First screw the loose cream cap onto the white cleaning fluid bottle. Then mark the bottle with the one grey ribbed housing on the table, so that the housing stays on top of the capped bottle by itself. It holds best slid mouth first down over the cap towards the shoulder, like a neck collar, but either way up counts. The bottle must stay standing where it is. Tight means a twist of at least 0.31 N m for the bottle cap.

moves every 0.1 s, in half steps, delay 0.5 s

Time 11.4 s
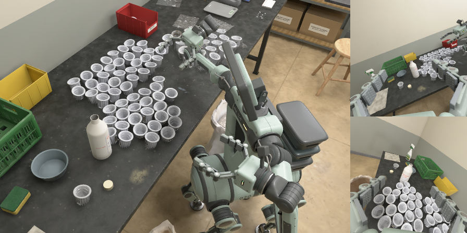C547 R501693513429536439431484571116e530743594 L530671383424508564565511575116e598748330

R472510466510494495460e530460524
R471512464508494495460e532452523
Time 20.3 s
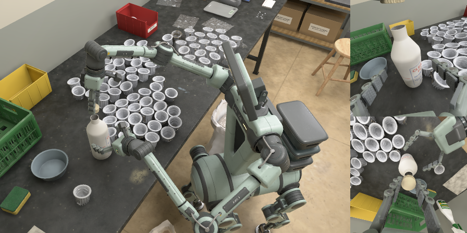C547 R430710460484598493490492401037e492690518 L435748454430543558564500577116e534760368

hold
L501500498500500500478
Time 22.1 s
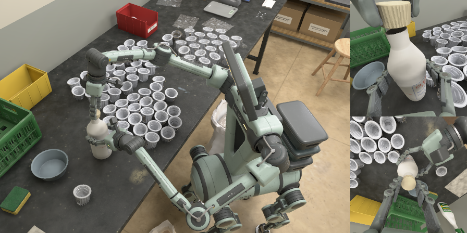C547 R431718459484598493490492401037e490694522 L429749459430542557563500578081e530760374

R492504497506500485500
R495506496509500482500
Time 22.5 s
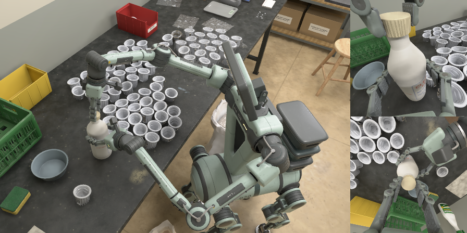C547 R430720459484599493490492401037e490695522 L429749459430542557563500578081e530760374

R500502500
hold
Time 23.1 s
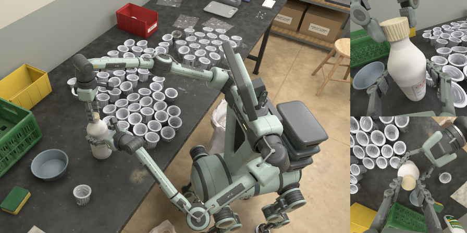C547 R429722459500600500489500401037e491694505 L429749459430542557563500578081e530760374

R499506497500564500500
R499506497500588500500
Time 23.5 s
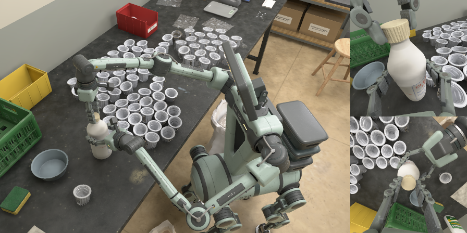C547 R429723459500600500488500401037e491695507 L429749459430542557563500577081e530760374

R498506499500610500500
R498506499500610500500
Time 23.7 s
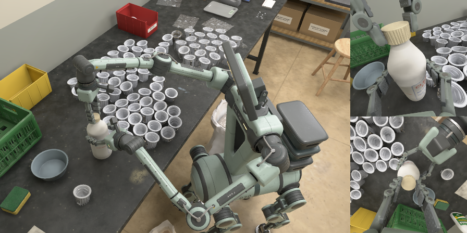C547 R429723459500600500465500406037e491694507 L429749459430542557563500578081e530760374

R498506499500610500500
R498506499500610500500
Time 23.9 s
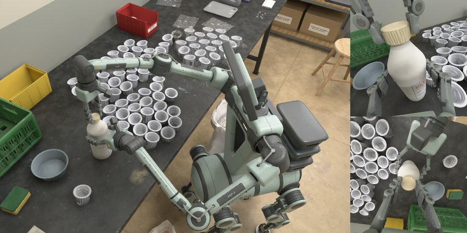C547 R429723459500600500433500426037e491694507 L429749459430542557563500577081e530760374

R498506499500608500500
R500506500500608500500
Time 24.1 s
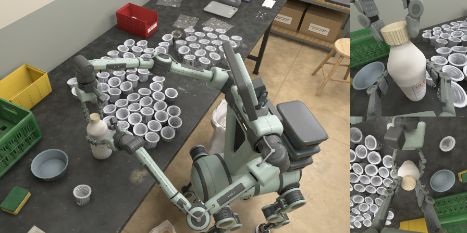C547 R429723459500600500409500459037e491694507 L429749459430542557563500577081e530760374

R500506500500610500500
R498506499500610500500
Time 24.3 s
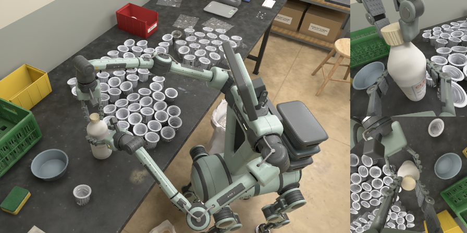C547 R429723459500600500400500499037e491694507 L429749459430542557563500577081e530760374

R498506499500610500500
R498506499500608500500
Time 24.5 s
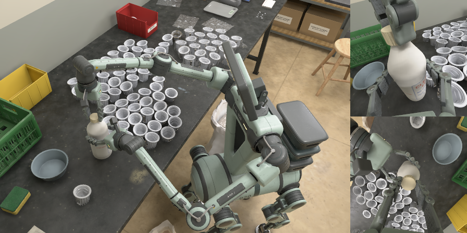C547 R429723459500600500408500539037e491694507 L429749459430542557563500577081e530760374

R501506498500608500500
R501506498500610500500
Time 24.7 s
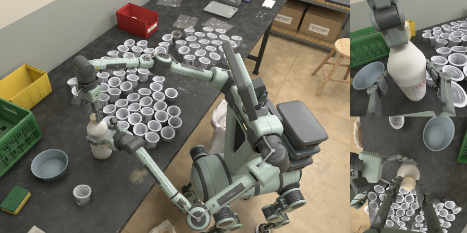C547 R429723459500600500431500572037e491694508 L429749459430542557563500577081e530760374

R498506499498610499500
R498506499498608499500
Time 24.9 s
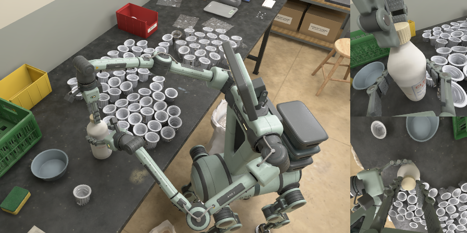C547 R429723459500600500465500594037e491694507 L429749459430542557563500577081e530760374

R498506499500610500500
R499506497500610500500
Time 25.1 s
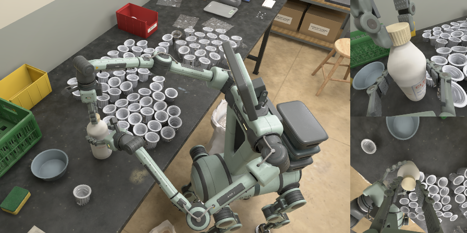C547 R429723459500600500505500600037e491694508 L429749459430542557563500577081e530760374

R499506497498606499500
R499506497498592499500
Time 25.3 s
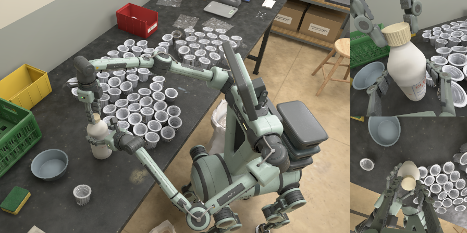C547 R429724459500600500545500589037e491694508 L429749459430542557563500577081e530760374

R499506497500576500500
R499506497500558500500
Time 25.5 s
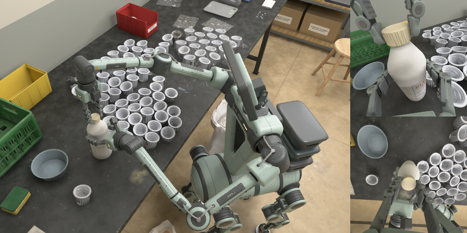C547 R429724459500600500577500564037e491694508 L429749459430542557563500577081e530760374

R499506497498540499500
R498506499498524499500
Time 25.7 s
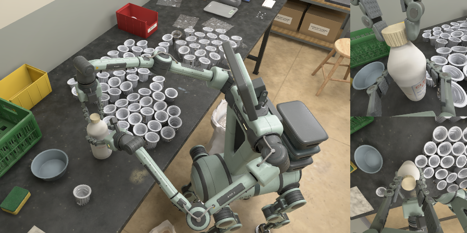C547 R429724459500600500596500529037e491694508 L429749459430542557563500577081e530760374

R499506497500512500500
hold
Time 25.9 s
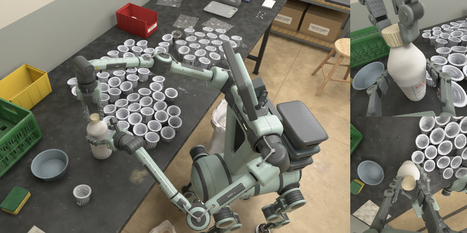C547 R429724459500600500600500501037e491694508 L429749459430542558564500577081e530760374

hold
R496506499500504500523 L498502499500496500535
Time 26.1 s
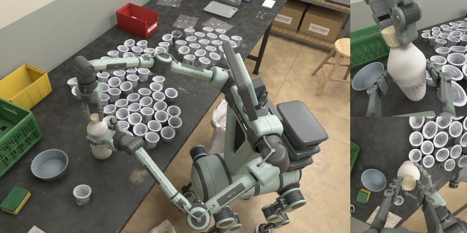C547 R429724459500600500599500487037e491694508 L429749459431542559564500576082e530760374

hold
hold
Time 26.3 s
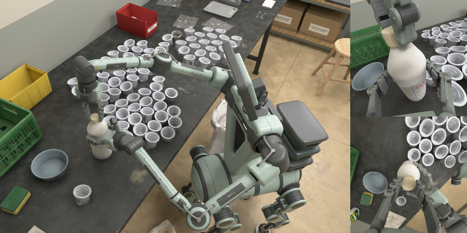C547 R429724459500600500599500484037e491694508 L429749459431542559565500576081e530760374

hold
hold
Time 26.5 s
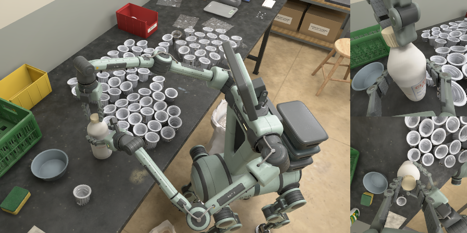C547 R429724459500600500599500484037e491694508 L429749459431542559565500576081e530760374

R500498500 L498498499
L500498500500500500500
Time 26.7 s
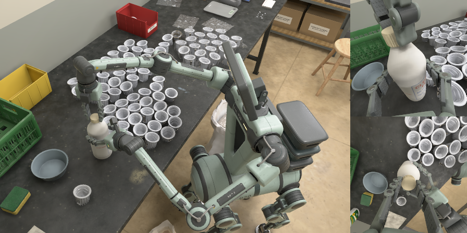C547 R429724459500600500599500484039e491694508 L429749459431542559564500576081e530760374

L500498500
hold
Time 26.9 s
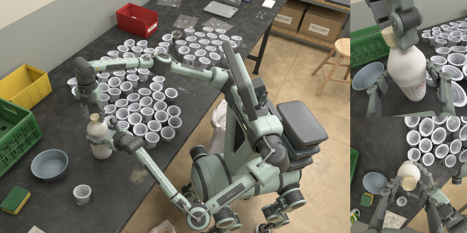C547 R429725459500600500599500483060e491694508 L429749459430542558564500577084e530760374

hold
R500488500501496503500 L512498490
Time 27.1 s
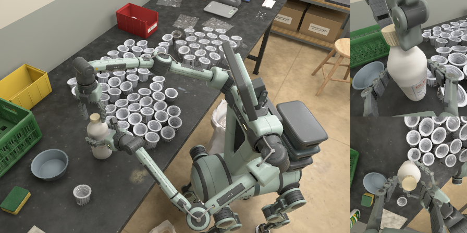C547 R429724459500600500599500483060e491694508 L429749459430542558563500577106e530760374

R500474500502488505500 L531494475
R502458501505480508500 L549490459
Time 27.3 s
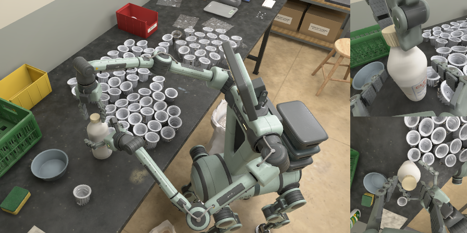C547 R429724459500600500598500483060e491694508 L429749459430542558563500577116e530760374

R503448503508474512500 L560488448500500500480
R512454509508472512500 L562490436
R525466518510470514500e508470558 L556494425499496497500
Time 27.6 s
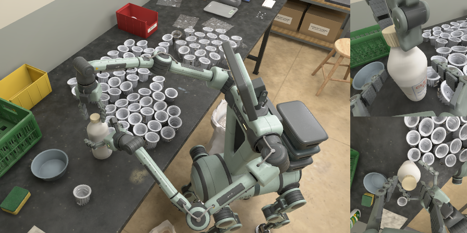C547 R429724459500600500599500483060e491693507 L429749459430542558563500577116e531760373

R539484527510470514500e512466590 L532504418498484493500
R551496534508470512500e519466599 L512512415497474490500
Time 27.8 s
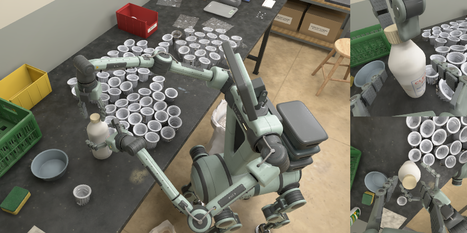C547 R429721459498600502599503489060e492691506 L433748455430542557563500577116e534761368

R554504537508470512500e527464595 L495516409495468490500
R554504537509468510500e528472585 L488520406495466490500
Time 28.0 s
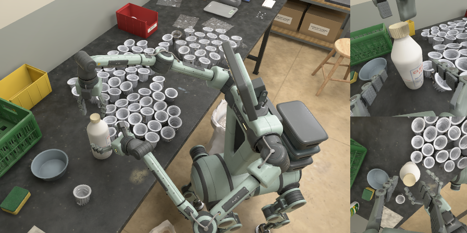C547 R429715459493600504600507499060e494688507 L440747449429542557563500578116e540761361

R556502538509468510500 L485520407495466490500
R554504537509470510500 L482524410496466488500
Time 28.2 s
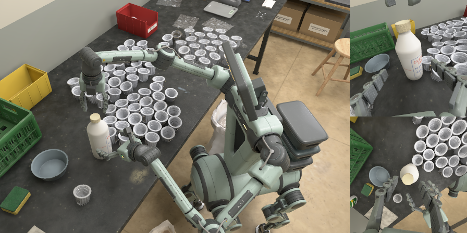C547 R433712462486599507598513511060e495684517 L446747440428543555561500579104e546761356

R555502535508470512500 L475528423496468488500
R553502535508470512500 L467532439495468490500
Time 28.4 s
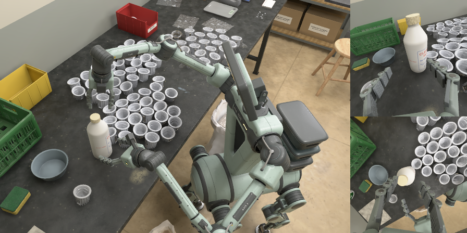C547 R439712465480598508596517523060e498680528 L446748431424546546551499586096e549761352

R550502533509472510500 L457538461495468492500
R545502529510476508500 L453540476496472492500
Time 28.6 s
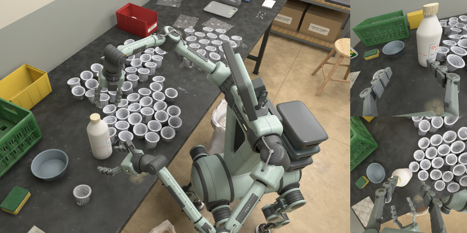C547 R445712469475596509591521535060e501678537 L445750420421550535540498592096e551760350

R535500521506482507500 L459532489498480493500
R522500515503486503500 L472522496498486495500
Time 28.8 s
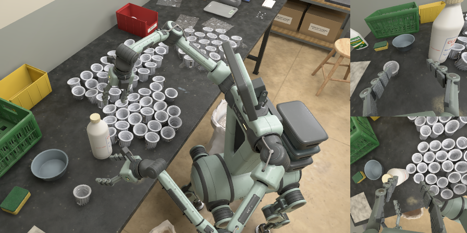C547 R451713474469595509585524546060e503679545 L443753411419554525528498596096e552759350

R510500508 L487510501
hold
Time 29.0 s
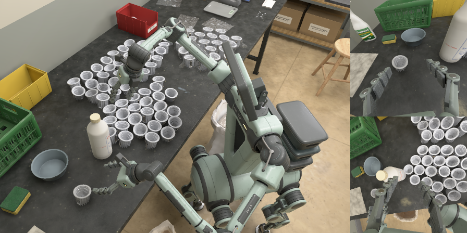C547 R457713478463592508578526557060e505679552 L439757405419557514516498599096e549760352

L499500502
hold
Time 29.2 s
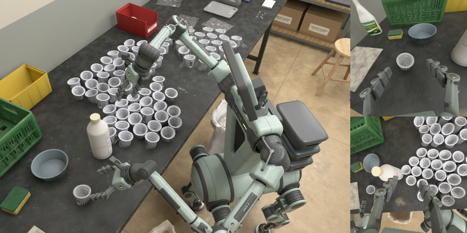C547 R461713480459591508572527564060e507680556 L433761402420560506506499600096e545760356

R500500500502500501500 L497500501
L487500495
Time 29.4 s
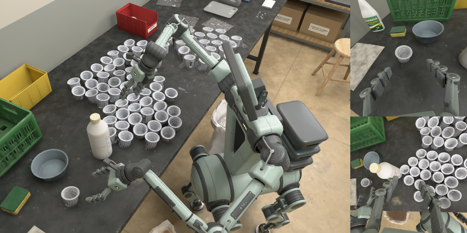C547 R463713482457590506568528567060e508680558 L431763402421561502502500600096e543760357

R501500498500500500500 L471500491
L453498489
